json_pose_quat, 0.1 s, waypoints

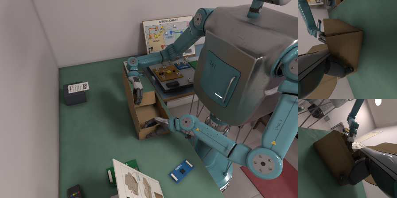R 437 -239 42, 32 37 -87, -4 93 38, 43, tips 15 22 124, 21 82 126, 4 78 125. L 464 2 36, 80 3 -60, 0 100 4, 4, tips 23 -46 123, 21 -65 123, 5 -65 124. Base. Camera 662 467 728, -29 -68 -67, -92 39 1
{"right": {"position": [0.437, -0.239, 0.042], "rotation": [0.165, 0.011, 0.967, 0.193], "gripper": 0.043, "thumb": [0.015, 0.022, 0.124], "index": [0.021, 0.082, 0.126], "middle": [0.004, 0.078, 0.125]}, "left": {"position": [0.464, 0.002, 0.036], "rotation": [0.447, 0.010, 0.894, 0.019], "gripper": 0.004, "thumb": [0.023, -0.046, 0.123], "index": [0.021, -0.065, 0.123], "middle": [0.005, -0.065, 0.124]}, "base": [0.000, 0.000, 0.000]}

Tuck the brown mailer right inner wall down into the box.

{"right": {"position": [0.440, -0.242, 0.036], "rotation": [0.212, 0.021, 0.972, 0.097], "gripper": 0.031, "thumb": [0.015, 0.029, 0.123], "index": [0.021, 0.073, 0.125], "middle": [0.004, 0.073, 0.124]}, "left": {"position": [0.465, 0.002, 0.037], "rotation": [0.461, 0.012, 0.887, 0.016], "gripper": 0.000, "thumb": [0.024, -0.074, 0.108], "index": [0.020, -0.051, 0.119], "middle": [0.005, -0.057, 0.121]}}
